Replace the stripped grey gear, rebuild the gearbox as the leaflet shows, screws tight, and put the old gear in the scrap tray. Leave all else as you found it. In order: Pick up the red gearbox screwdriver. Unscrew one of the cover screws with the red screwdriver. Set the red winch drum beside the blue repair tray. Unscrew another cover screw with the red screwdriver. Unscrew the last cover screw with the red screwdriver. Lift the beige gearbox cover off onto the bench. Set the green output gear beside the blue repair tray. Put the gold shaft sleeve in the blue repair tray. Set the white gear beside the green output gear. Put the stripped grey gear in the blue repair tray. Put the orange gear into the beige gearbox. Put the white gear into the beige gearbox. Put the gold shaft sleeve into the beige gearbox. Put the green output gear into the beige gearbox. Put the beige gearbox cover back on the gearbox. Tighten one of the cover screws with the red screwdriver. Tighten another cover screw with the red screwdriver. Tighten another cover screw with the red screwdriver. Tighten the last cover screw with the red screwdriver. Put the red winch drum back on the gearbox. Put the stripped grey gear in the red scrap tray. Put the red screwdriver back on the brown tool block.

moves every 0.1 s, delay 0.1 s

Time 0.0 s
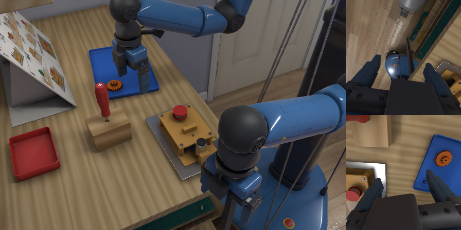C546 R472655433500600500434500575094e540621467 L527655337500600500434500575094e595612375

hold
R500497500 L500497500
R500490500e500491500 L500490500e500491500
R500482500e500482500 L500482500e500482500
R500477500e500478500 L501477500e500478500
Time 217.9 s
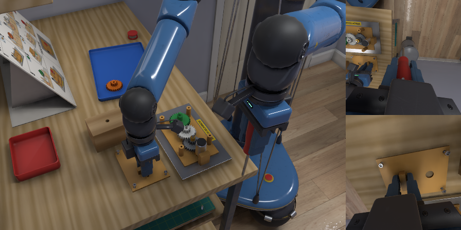C546 R482679375500600500455500589025e507589444 L538625352500600500534500406027e588583412

R500498501
R500491501
R501482501500499500504
R505477507500490500500
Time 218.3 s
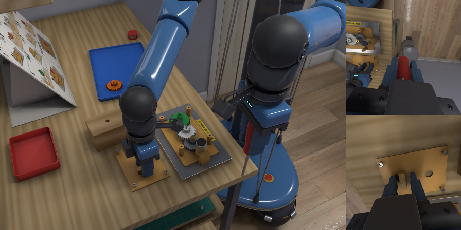C546 R482678375500600500455500589030e508590446 L538625352500600500534500406027e588583412

R511477516500479500500
R518480528500467500500
R524485536500456500500
R526487539500451500500
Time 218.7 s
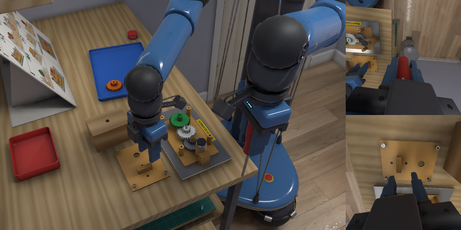C546 R487668382500600500430500572034e513598457 L538625352500600500534500406027e588583412

R526487539501450500500
R526488540501450500500
R525489539500451500500
R521492533500457500500
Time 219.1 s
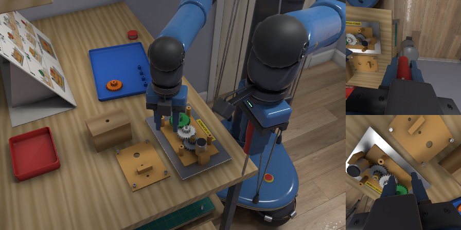C546 R498662400500600499400500504034e521606477 L538625352500600500534500406027e588583412

R517495526501467500500
R510498515501481500500
hold
R500500500
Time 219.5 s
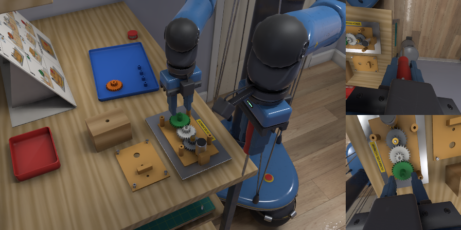C546 R505659411500600499410499456034e525608489 L538625352500600500534500406027e588583412

hold
hold
hold
hold
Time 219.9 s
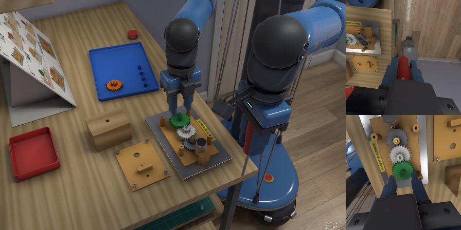C546 R505660411500600500410500455034e525608488 L538625352500600500534500406027e588583412

hold
R500513501
R500525500
R500521500
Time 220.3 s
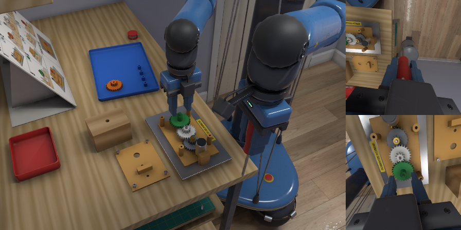C546 R505662411500600500410500456034e525608489 L538625352500600500534500406027e588583412

R500512500
R501506501
hold
hold
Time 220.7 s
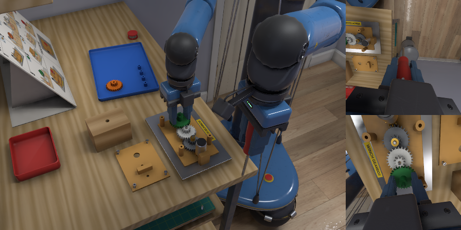C546 R505669411500600500410500456034e525608489 L538625352500600500534500406027e588583412

R500499500500499500466
hold
R500499500500500500500
hold
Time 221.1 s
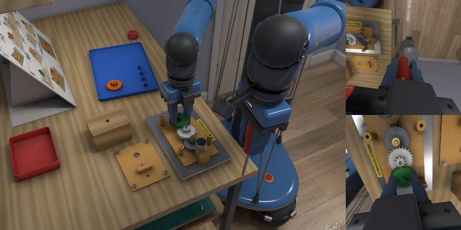C546 R505669411500600500411500455034e525608489 L538625352500600500534500406027e588583412

hold
R500500500
hold
hold
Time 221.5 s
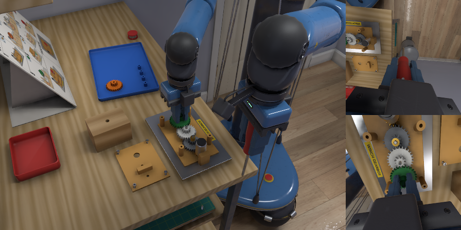C546 R505669411500600500411500455015e525608489 L538625352500600500534500406027e588583412

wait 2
R500483500
R499467501
R494472507
R486486515
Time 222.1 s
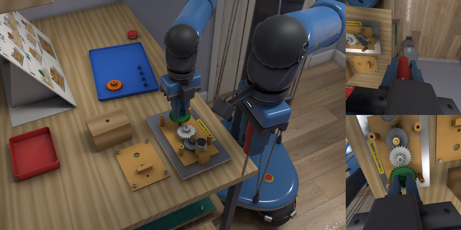C546 R505661411500600500411500455015e525608489 L538625352500600500534500406027e588583412

R474502526
R464515536
R459521541
R459522542
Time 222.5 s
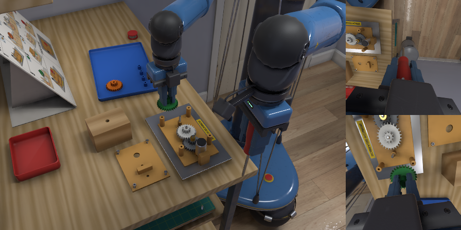C546 R494661422501600500411500455015e526609495 L538625352499600500534500406027e588583412

R467525534
R477526523
R488523512
R497518503
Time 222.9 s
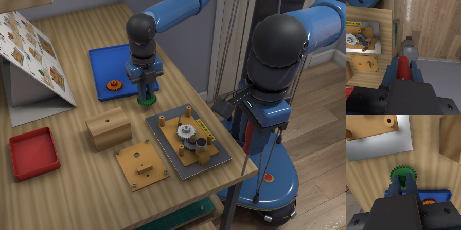C546 R480672436501600500411500455015e528609499 L538625352500600500534500406027e588583412

R500513500
R500509500
hold
R500501501
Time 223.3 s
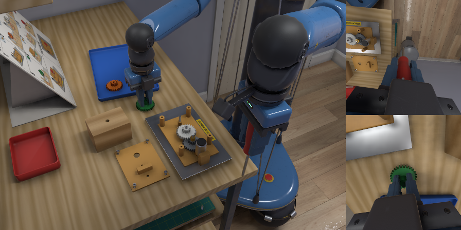C546 R479678437500600500411500455015e528609499 L538625352500600500534500406027e588583412

hold
hold
R500500500500500500519
hold
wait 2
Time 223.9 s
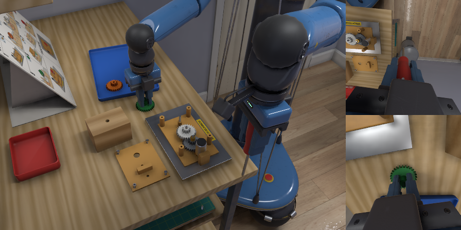C546 R479679437500600500411500455015e528609499 L538625352500600500534500406027e588583412

hold
hold
R500497500
R501486500
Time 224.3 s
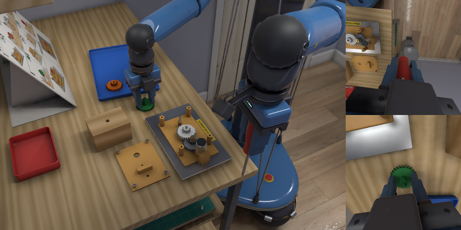C546 R479679437500600500411500455034e528609499 L538625352500600500534500406027e588583412

R502474499500500500496
R507473492
R515478482
R526485468
